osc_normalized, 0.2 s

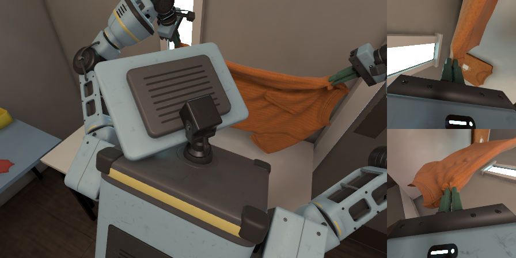R 559 -292 545, 21 57 -79, -1 81 58, 5. L 568 295 543, 54 0 -84, -84 1 -54, 4. Base. Camera -191 -97 887, 67 26 -70, 41 -91 5

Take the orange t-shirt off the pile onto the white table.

[0.110, -0.004, -0.051, -0.003, -0.016, -0.003, 0.96, 0.097, 0.015, -0.056, 0.002, -0.031, -0.003, 1.00, 0.000, 0.000, 0.000]
